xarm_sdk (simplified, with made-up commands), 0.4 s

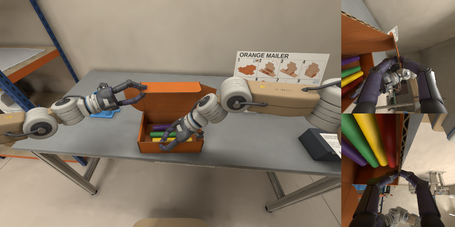R 395 32 851, 0 64 -76, -100 0 0, 0, tips 0 -5 145, 0 8 146. L 504 94 1020, 41 -91 5, -11 0 99, 0, tips 0 8 145, 0 -5 145. Base. Head 0 45. Camera 109 0 1298, 71 0 -71, 0 -100 0
right.set_servo_cartesian([394.5, 32.4, 851.0, 179.7, 40.1, -90.1])
right.set_gripper_position(0)
right.move_thumb(0.0, -4.9, 144.7)
right.move_index(0.0, 7.6, 145.6)
left.set_servo_cartesian([503.5, 94.1, 1019.5, 87.3, -5.7, 24.4])
left.set_gripper_position(0)
left.move_thumb(0.0, 8.3, 145.4)
left.move_index(0.0, -4.6, 145.5)
base.move(0.0, 0.0, 0.0)
head.move(-0.1, 44.9)

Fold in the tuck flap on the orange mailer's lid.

right.set_servo_cartesian([393.7, 31.8, 846.6, 179.6, 39.8, -90.2])
right.move_thumb(0.0, 20.2, 127.8)
right.move_index(0.0, -30.6, 117.7)
left.set_servo_cartesian([509.5, 94.8, 998.8, 79.1, -20.4, 28.0])
left.move_thumb(0.0, -18.8, 128.8)
left.move_index(0.0, 31.9, 118.7)
base.move(0.0, 0.1, 0.0)
